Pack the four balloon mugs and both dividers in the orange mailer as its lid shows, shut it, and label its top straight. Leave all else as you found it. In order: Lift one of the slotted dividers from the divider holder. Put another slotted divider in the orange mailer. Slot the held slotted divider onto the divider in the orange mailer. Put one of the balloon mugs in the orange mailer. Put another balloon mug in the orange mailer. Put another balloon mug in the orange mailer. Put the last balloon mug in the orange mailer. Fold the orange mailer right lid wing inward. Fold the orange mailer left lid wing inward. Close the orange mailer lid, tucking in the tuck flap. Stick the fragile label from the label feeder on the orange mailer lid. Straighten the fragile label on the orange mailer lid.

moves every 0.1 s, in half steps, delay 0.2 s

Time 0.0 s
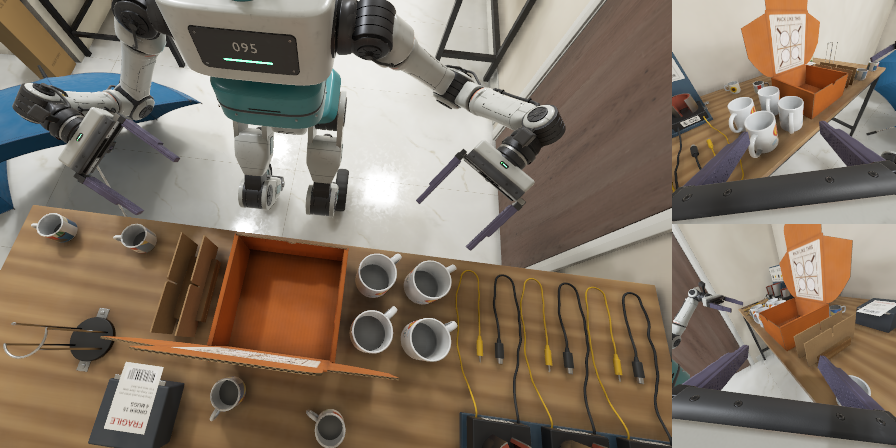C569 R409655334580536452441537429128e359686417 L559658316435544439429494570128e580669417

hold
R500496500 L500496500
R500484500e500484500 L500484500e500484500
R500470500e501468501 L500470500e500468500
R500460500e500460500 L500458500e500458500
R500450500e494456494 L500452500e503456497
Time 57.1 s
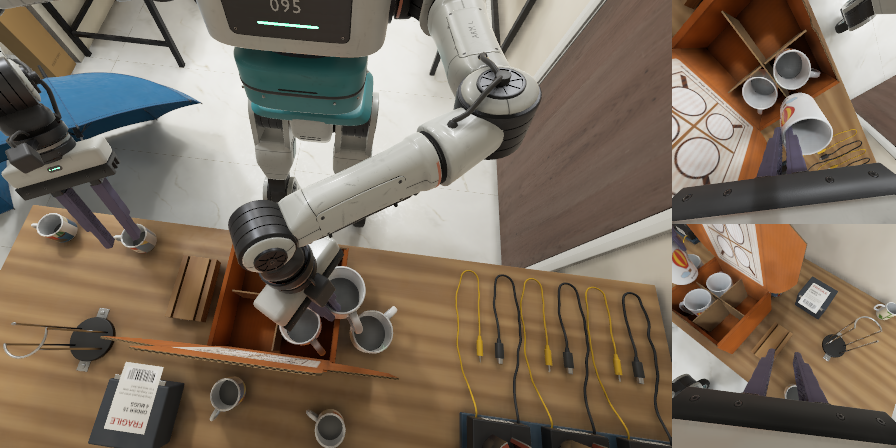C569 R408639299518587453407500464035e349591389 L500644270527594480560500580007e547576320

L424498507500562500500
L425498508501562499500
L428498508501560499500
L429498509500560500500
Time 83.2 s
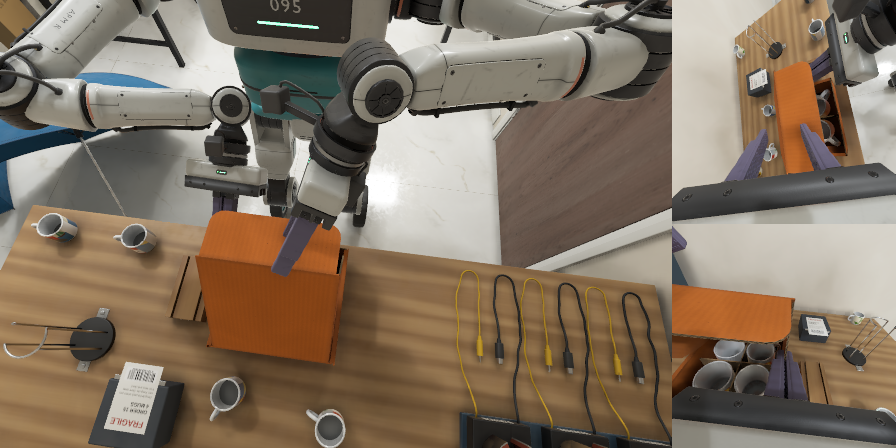C569 R451645292488553416401503515002e386595341 L485616287461583460510547588060e583566334

R501498501504500499528 L500534497
L500524494
L500516494
L501510496
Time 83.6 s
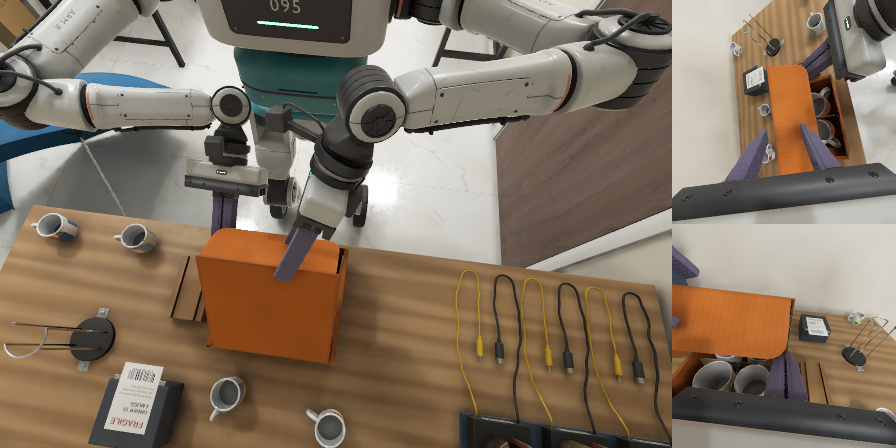C569 R451645292488553416401503515002e386595340 L484622287461583460510547588060e583568333

hold
hold
hold
hold
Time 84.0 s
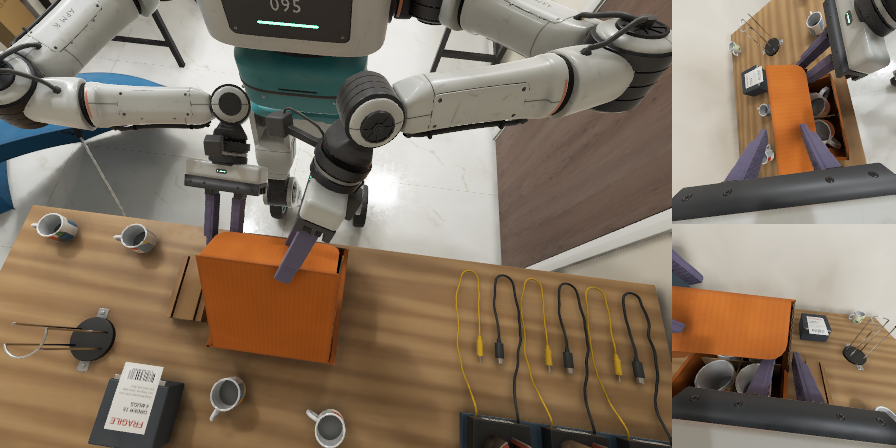C569 R451645292489554417401503515030e385594341 L484623287461583460510547588060e583569333

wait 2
R500504503503500500500
R502510510507500499500e501488499
R504516521513500498500e504478496
R506522531520500497500e499484499
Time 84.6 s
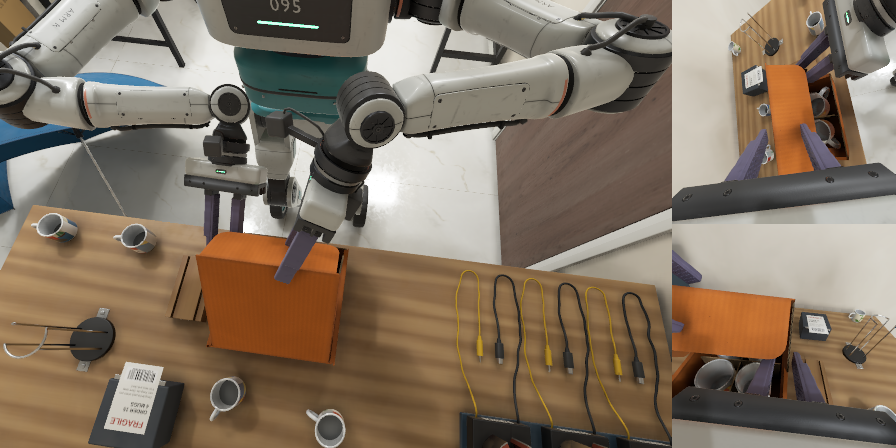C569 R451646293489557418401503515030e385593341 L484623287461583460510547588060e583569333

R499526535523500497500e493496504
R490524533523500497500e482496510
R476514521518500496500
R459502508513500496500 L501502496500500500510
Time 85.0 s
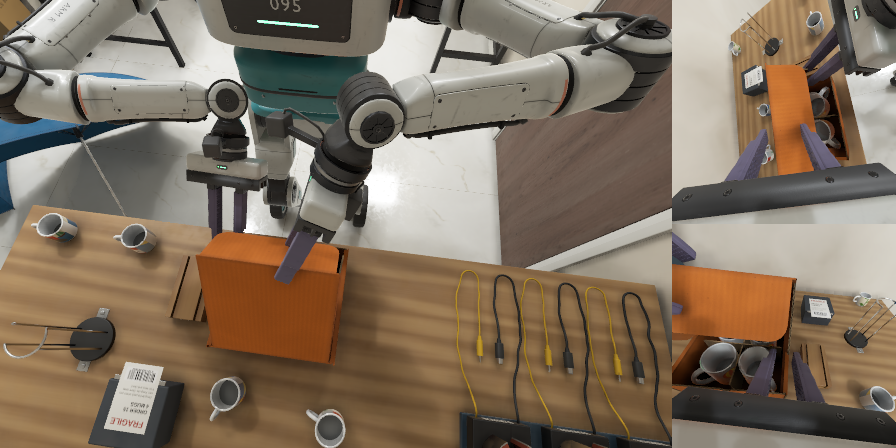C569 R451651300491569428401503516030e384591341 L484623287461583460510547588060e583569333

R448494496507500493500 L501510499
R446488487503498489500 L501520504
R454488478503498477497 L503534514
R467492476502498466500 L503544520
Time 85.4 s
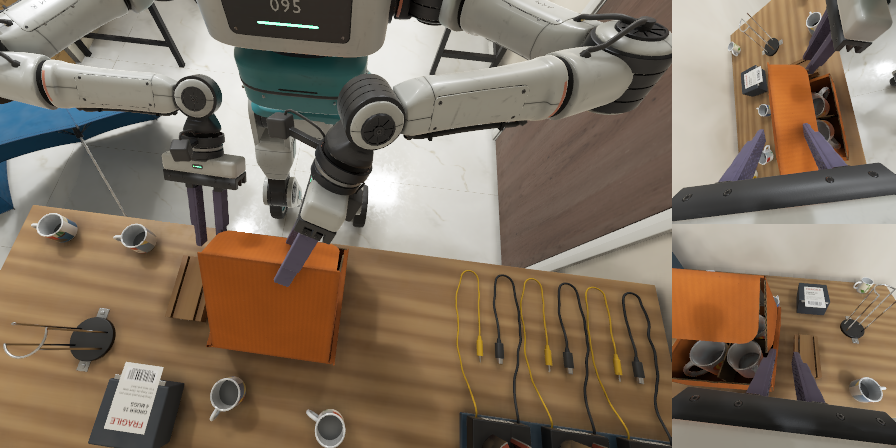C569 R441650300495574432401508515030e370590352 L484625287460583461510547588070e584570333

R479494476505498458500 L504550521
R484492473505496452500 L504550521
R487490473504496448500e459504585 L504550518
R488490475504496448500 L503548514
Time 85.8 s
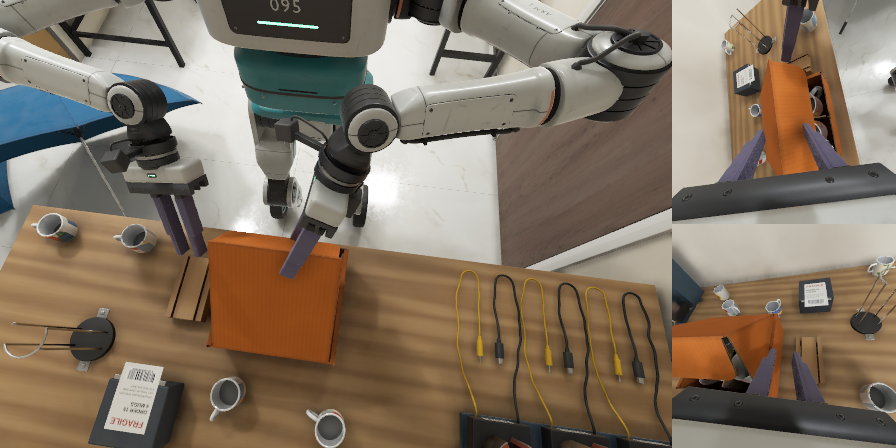C569 R435648295520574435408537514027e355591372 L485635293460583461510547588070e586574333

R488490475504496448500 L503548508
R488486475505496449500 L501546504
R488486478502496455500 L500534503
R490488479502498460500 L500530503e497508497
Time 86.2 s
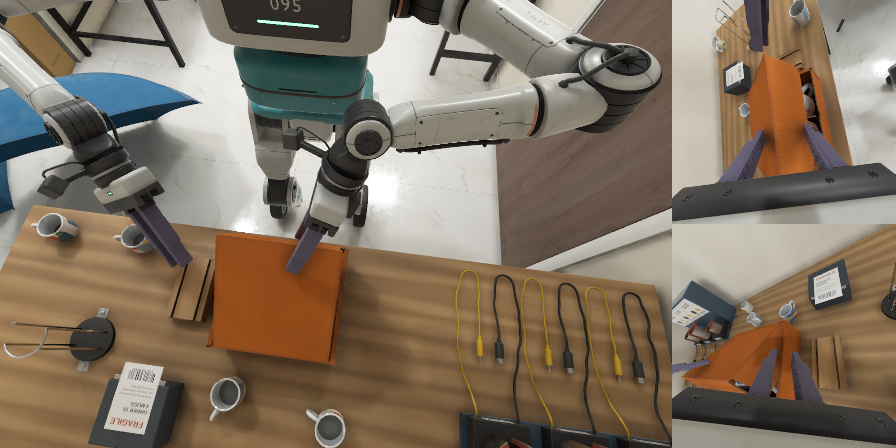C569 R432646290545564438426566514027e350592384 L486643295461583461510547588070e586578332

R488490480504498462500 L501528501
R488488480504498462500e500536511 L500526500
R487488479502498463500e503548508 L501524499
R487494476500504463500e506550506 L500522500
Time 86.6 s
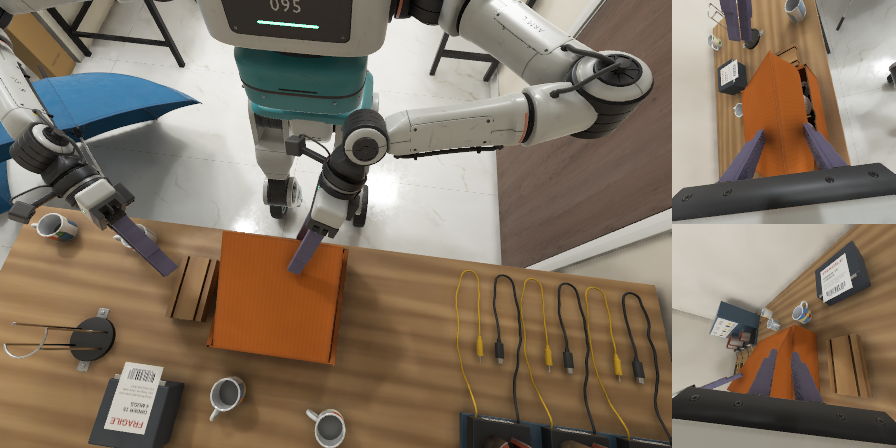C569 R429643285564549440450585515027e349594389 L486649297460583460510547588070e586580332

R485500469500512466500e507548504 L500522500
R481516462500524475500e507538501 L500520500
R481532456501536484500 L501516501501500499505
R480544455501544493500 L501512504
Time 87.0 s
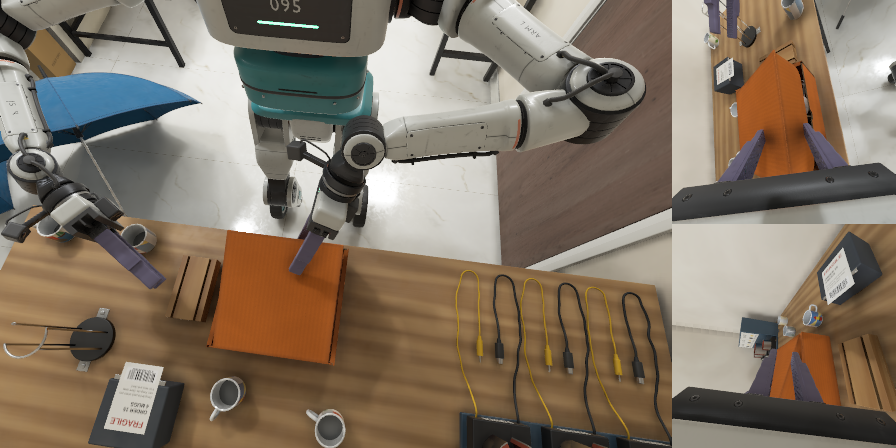C569 R426642279570531436474595518027e350605390 L486653297461583460510547588071e586583331

R480550455500550497500 L503510506500500500517
R477550455500552500500 L502508510
R473550456500552500500 L502508516
R471552458501554501500 L502510518
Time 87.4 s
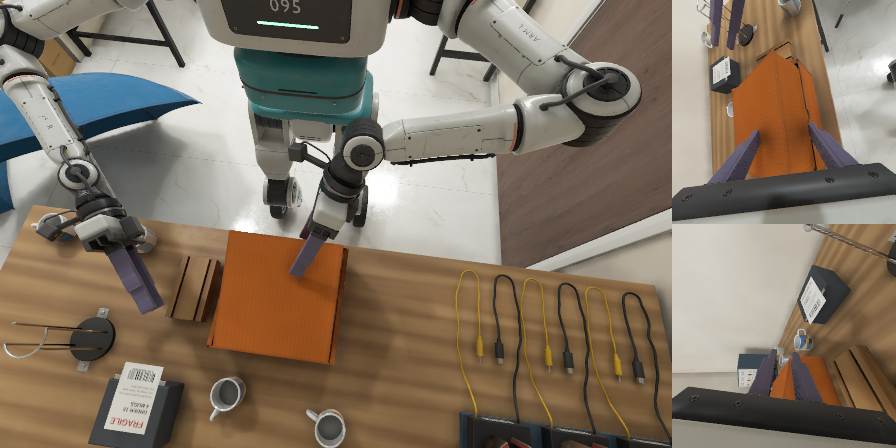C569 R421652269546528416487596525027e352609387 L486656299461583460510547588088e586584331

R473554459501554501500 L502516524
R474548464500548503500 L502522524
R477542469501542501500 L503528523501500499503
R483530478501534501500 L503532517
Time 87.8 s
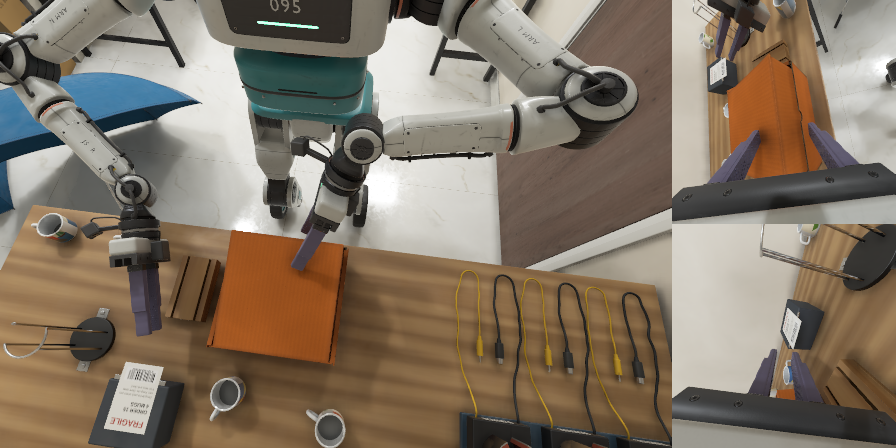C569 R416664260511528405497596528027e358615375 L486658303461583460510547587088e586586332

R489518486500522500500 L502532516
R493510493500512500500 L502530516
L502526513e499508499
L500522508e499508499
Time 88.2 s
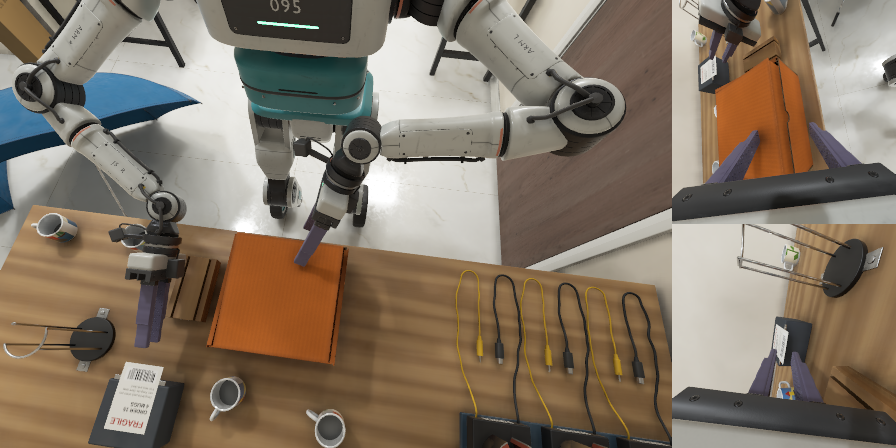C569 R412670255489529405503596529027e367624367 L487665307461583460510547588091e586591331

L500518506e499508499
L500514503e499506499
L501510501e500506500
hold
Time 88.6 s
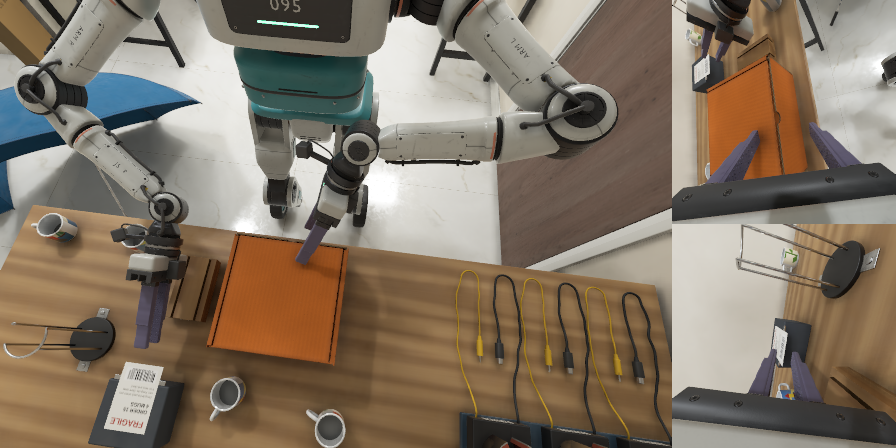C569 R412670255489529405503596529027e368623367 L487669308461583460510547587091e586593331

L501502501
L500496500
L500488500
L500470500
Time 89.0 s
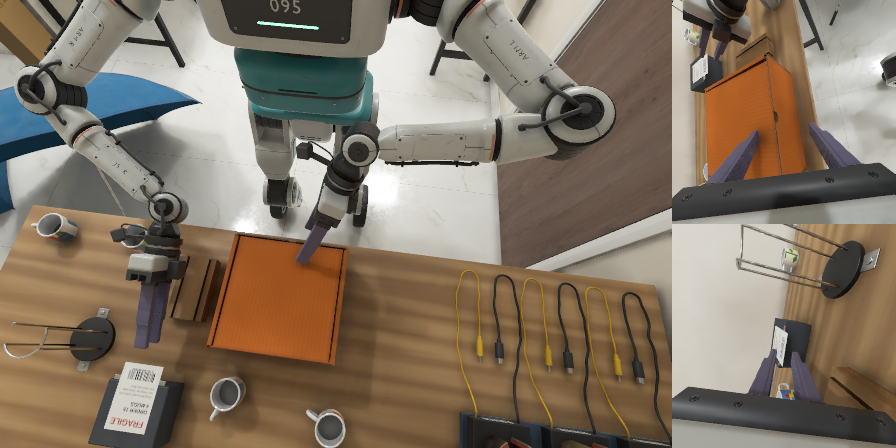C569 R412670255489529405503596529027e368624367 L487670308461583460510547588091e586593331

L500452500500500500476
L499442493501500501500
L500440483506502503460
L505448463513502501460
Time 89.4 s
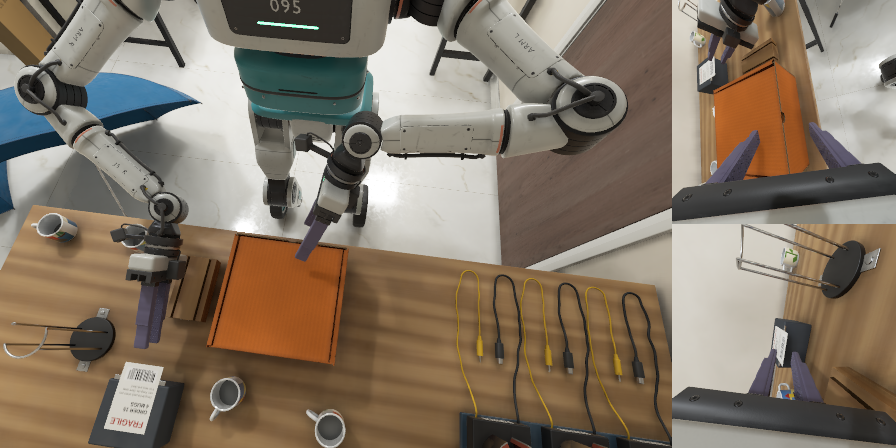C569 R412670255489529405503596529027e368624367 L487660308461583461510547588091e587588332

L508460443520502503460
L509472425526502505471
L512480411530502507460
L512484405531502508460
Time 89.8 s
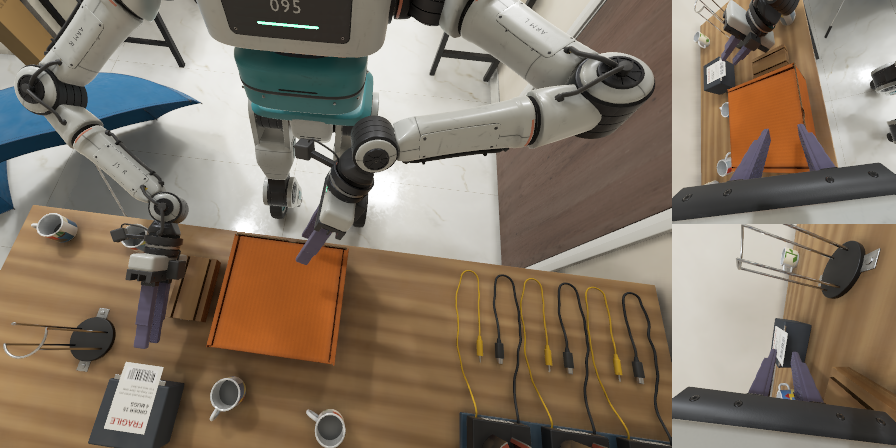C569 R412670255489529405503596529027e368624367 L488652298459586471511536593051e589582334

L510486404533502507460
L510486409530502507470
L510486421526502508500
L508490441520502505500
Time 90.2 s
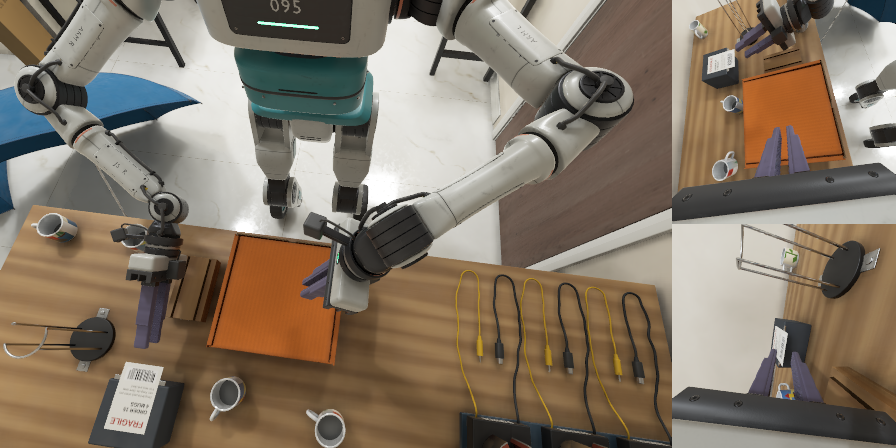C569 R412670255489529405503596529027e368624367 L491647275453588496511510599011e579585327

L507494462511500503500
L504496479
L503500491500498500500
hold
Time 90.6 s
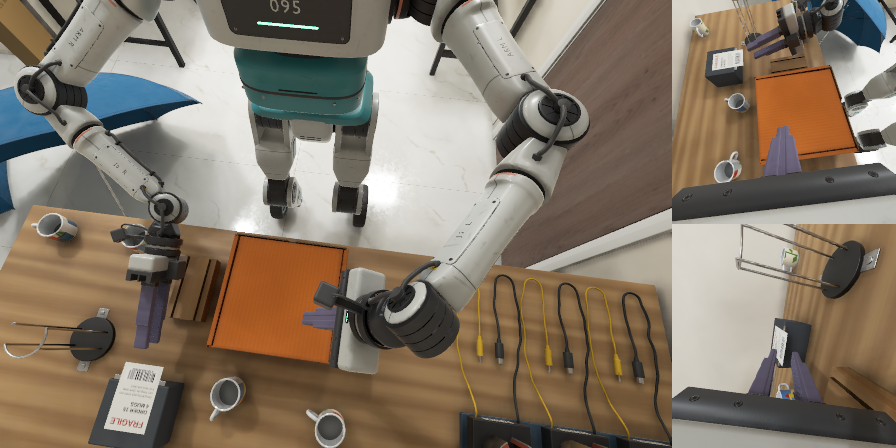C569 R412670255489529405503596529027e368624367 L492646266450587506512500599000e570587323

hold
R500500500 L501500499
hold
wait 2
R500502494
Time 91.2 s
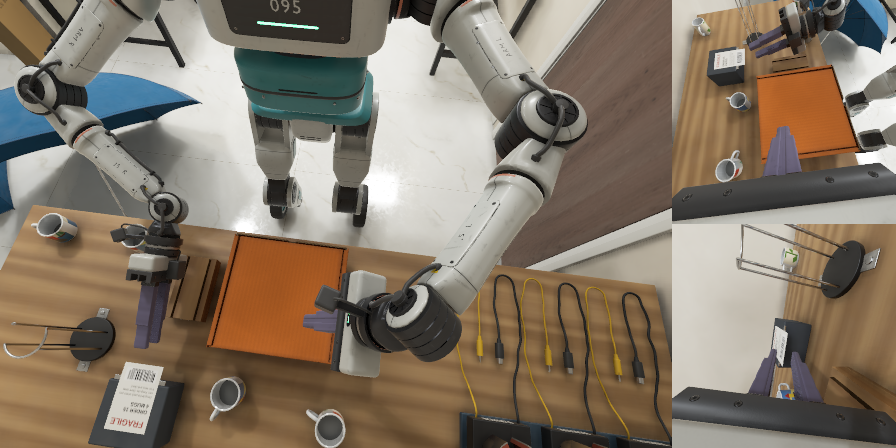C569 R412670255489529405503596529027e368624367 L492646266450587506512500599000e569588323

R500504486
R498506476
R498510467
R498508465500502500500
R498506467
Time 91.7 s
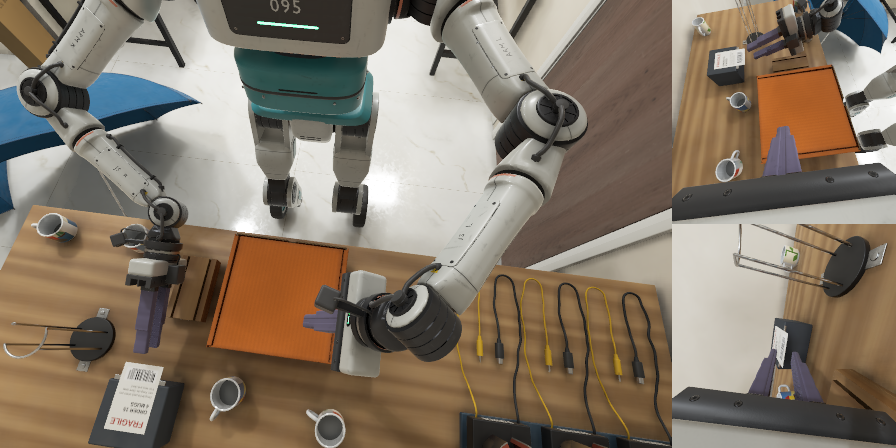C569 R412671252489529405503596529027e369624365 L492646266450587506512500599000e569588323

R497504472
R495502476500500500473
R497500483
R498498490
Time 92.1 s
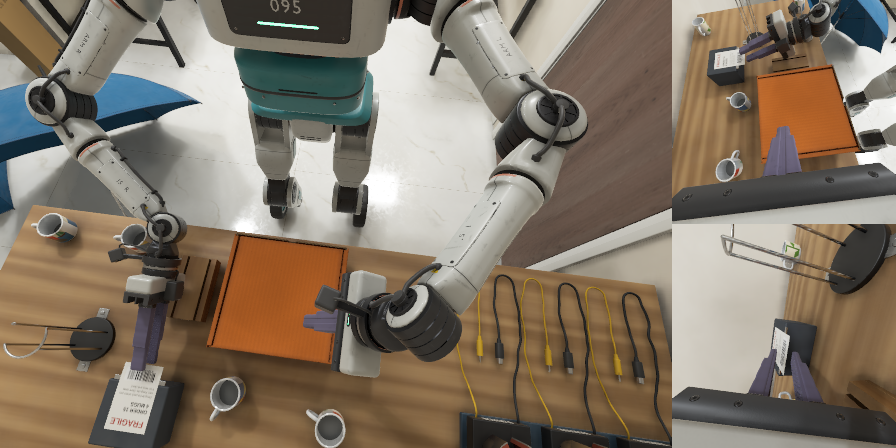C569 R411672245488529405503596529027e373625361 L492646266450587506512500599000e569588323

R500498494
R501500499
hold
hold
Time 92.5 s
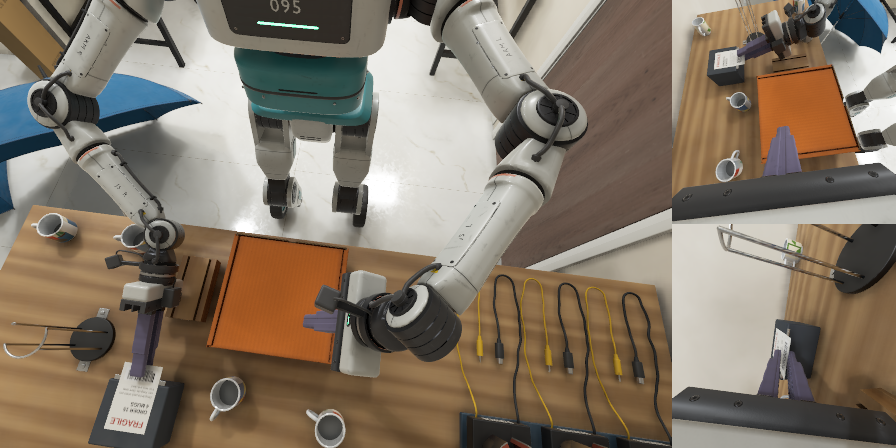C569 R411672242488529405504596529002e374625360 L492646266450587506512500599000e569588323

hold
hold
R500502503
R501500504
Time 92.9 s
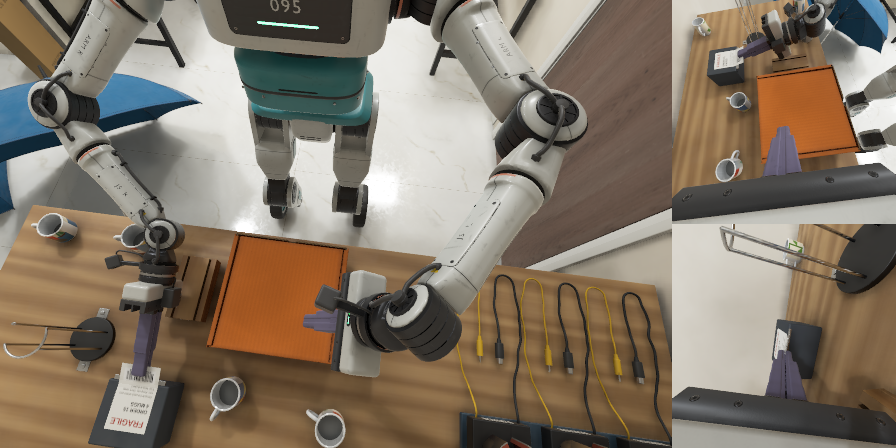C569 R411672242488528405503596528000e374626360 L492646266450587506512500599000e569588323

R501490507e492486500
R502480513
R502468518
R502460518503500500500
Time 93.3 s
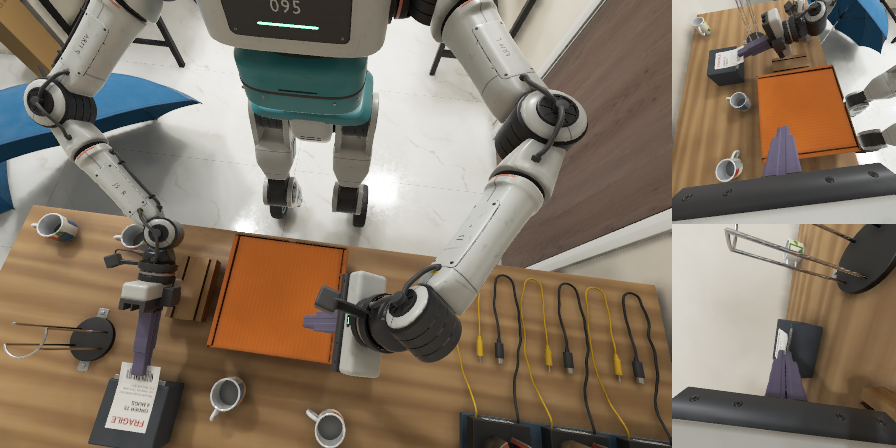C569 R411670243488529405503596528000e374624360 L492646266450587506512500599000e569587323

R504452521
R509448528500500500500
R520448537497500500500
R534454545
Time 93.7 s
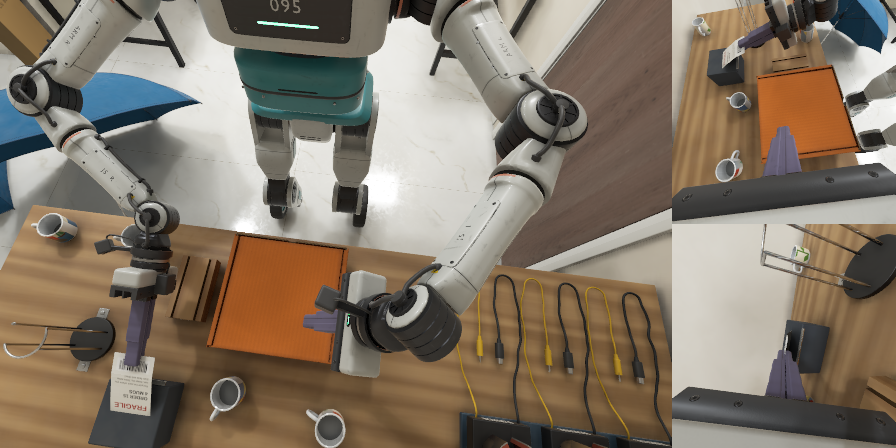C569 R412659249488530405503596529000e368619363 L492646266450587506512500599000e569587323

R550460557494500500500e497498503
R564464566493500501500e504504496
R574470567494500500500
R583478561494500500500
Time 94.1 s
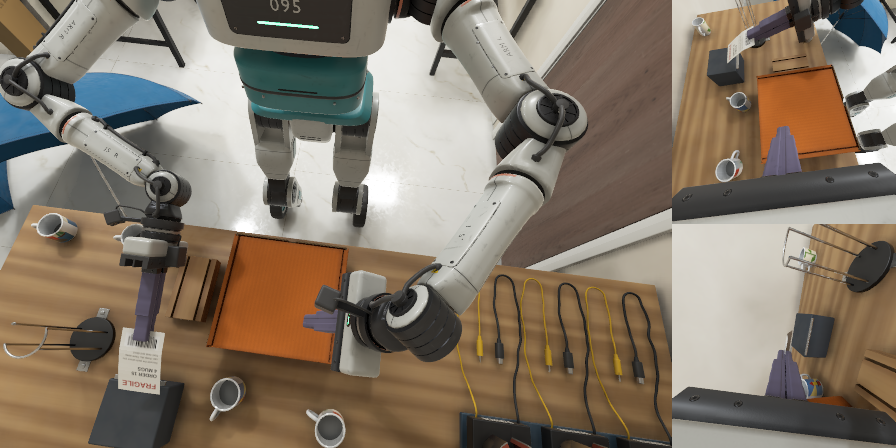C569 R421651259488527404503596527000e367618364 L492646266450587506512500599000e569587323

R590488554494500500500
R595494546496500501500
R598498543496500501500e576538459
R601500543494500500500e583536461
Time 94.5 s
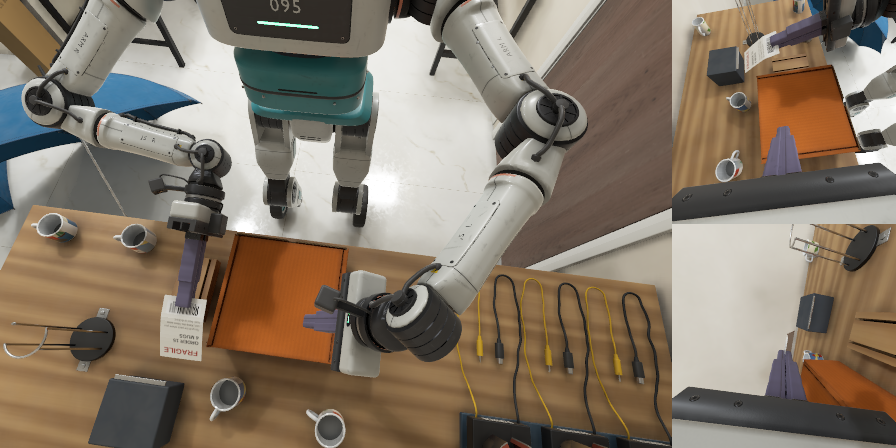C569 R440646272488523403503597523000e374623359 L492646266450587506512500599000e569587323

R601500543e592536466
R598500540496500501500e593534473
R588500536e586528481
R575502532497498500500e576522488
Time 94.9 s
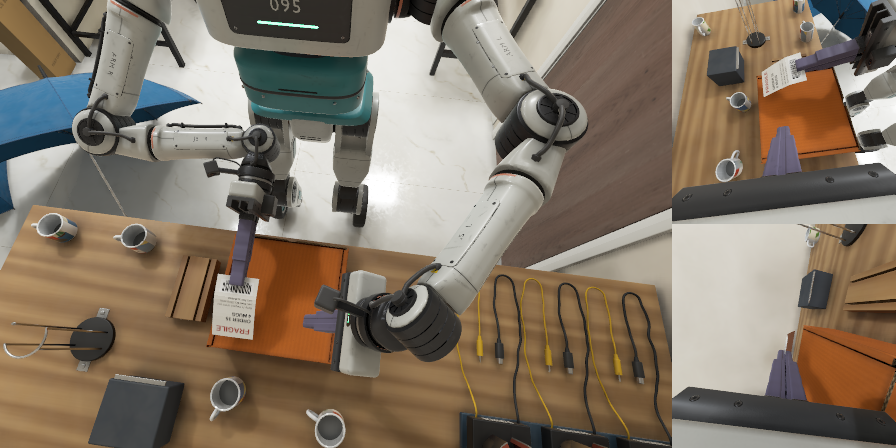C569 R462646282488520403503598520000e392632351 L492646266450587506512500599000e569587323

R554500522497500500500
R533500512
R514500505
R503500503500498500500
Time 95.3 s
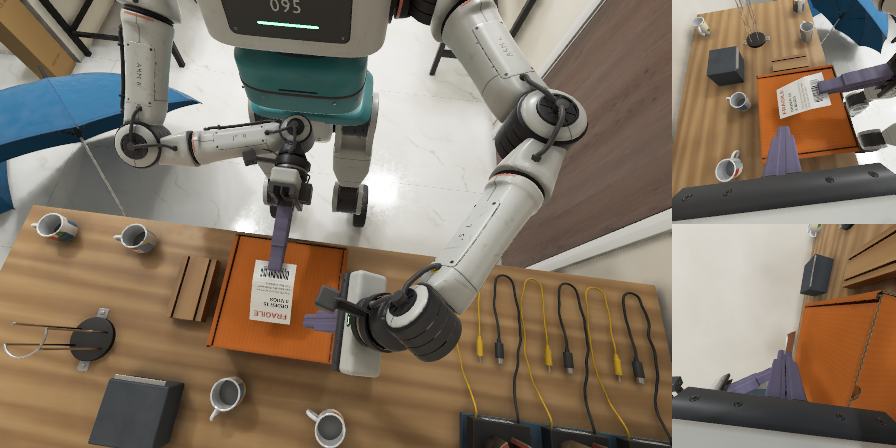C569 R476646288488518402502598517000e409637348 L492646266450587506512500599000e569587323

R500500500
hold
hold
hold
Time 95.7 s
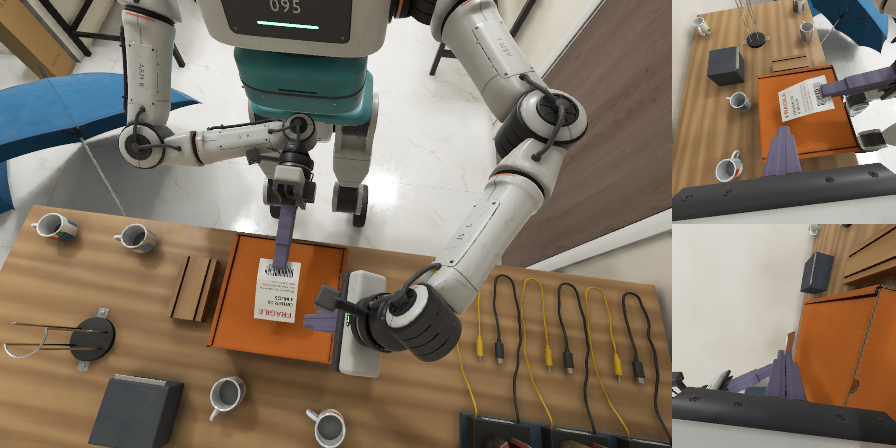C569 R478646288489518402502598517000e410637348 L492646266450587506512500599000e569587323

R499506499
R500514500500502500500
R501526499
R501532499 L499500501
R501534501 L493506501
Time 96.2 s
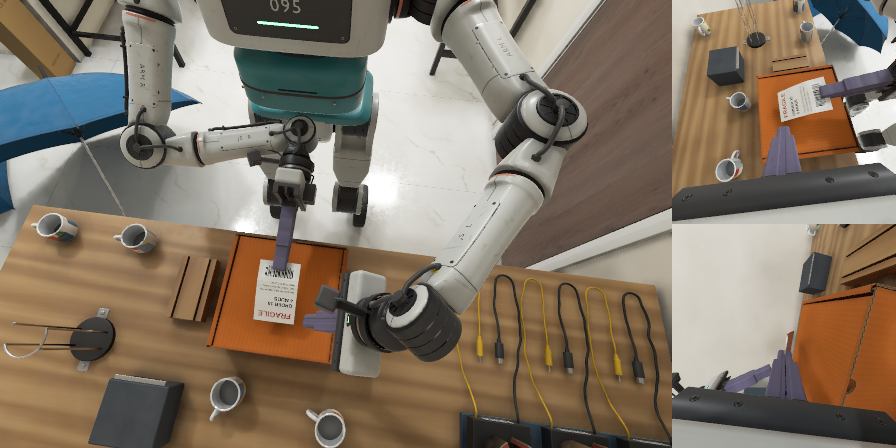C569 R478648288488518402502598517000e411638348 L492646266450587506512500599000e569587323

R500532503501500499500 L482512502
R500528503503500500500 L466524503
R500526506506500500500 L453534508
R501524507506500500500 L448538508
